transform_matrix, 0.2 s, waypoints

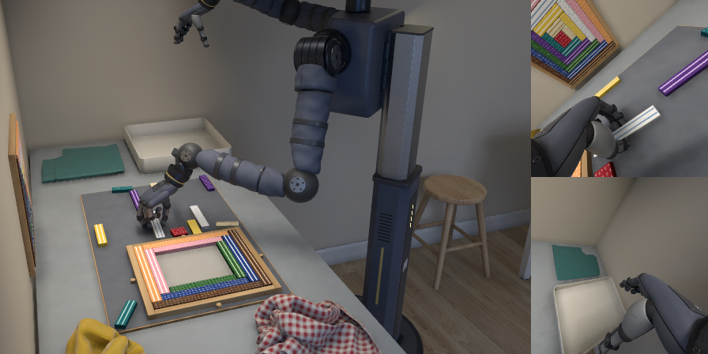R 622 4 430, 0 0 -100, 100 0 0, 96, tips 15 -12 123, 21 106 124, 4 106 125, -13 107 122, -28 104 102. L 429 482 24, 0 0 -100, -67 -74 0, 21, tips 15 -28 125, 24 -64 126, 7 -64 126, -10 -40 66, -21 -39 60. Base. Camera -517 1609 804, 43 -81 -40, -88 -47 1
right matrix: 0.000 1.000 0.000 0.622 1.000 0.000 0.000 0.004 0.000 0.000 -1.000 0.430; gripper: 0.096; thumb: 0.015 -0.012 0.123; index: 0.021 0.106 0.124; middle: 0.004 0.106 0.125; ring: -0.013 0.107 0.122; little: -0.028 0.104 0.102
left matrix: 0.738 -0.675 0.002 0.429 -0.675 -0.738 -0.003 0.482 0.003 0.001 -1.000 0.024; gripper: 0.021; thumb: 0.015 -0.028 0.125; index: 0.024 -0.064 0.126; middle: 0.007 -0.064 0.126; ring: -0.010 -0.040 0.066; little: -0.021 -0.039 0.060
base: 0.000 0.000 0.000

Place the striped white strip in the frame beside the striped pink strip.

left matrix: 0.738 -0.675 0.001 0.429 -0.675 -0.738 -0.003 0.482 0.003 0.001 -1.000 0.028; gripper: 0.006; thumb: 0.015 -0.031 0.124; index: 0.024 -0.063 0.125; middle: 0.007 -0.063 0.125; ring: -0.010 -0.040 0.064; little: -0.021 -0.039 0.058
base: 0.000 0.000 -0.001
